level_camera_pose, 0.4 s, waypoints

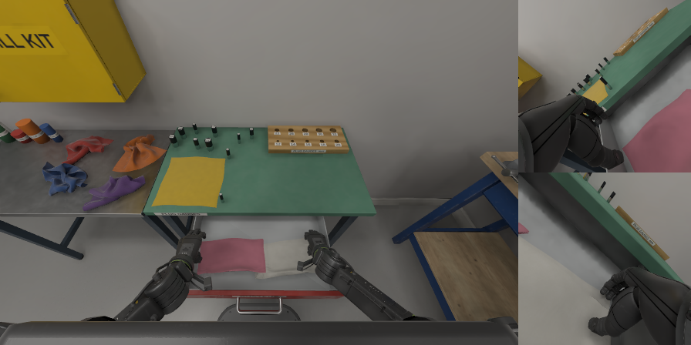R 190 772 247, 0 99 11, 1 -11 99, 39, tips 13 14 104, 18 65 105, 3 65 105, -11 66 102, -23 68 91. L -185 645 199, 0 97 24, -1 24 -97, 53, tips 13 -7 104, 17 -72 105, 3 -72 105, -11 -72 102, -23 -74 92. Base. Head 0 52. Camera 1496, 0 79 62, 100 0 0
R547693312500599511501489599039t500500500i500500500m500500500r500500500l500500500 L454661300500597524499524403053t500500500i500500500m500500500r500500500l500500500 B500500500 E500500

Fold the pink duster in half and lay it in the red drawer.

R547694313500599511501489599039t500499500 Ll500501500 B500501500
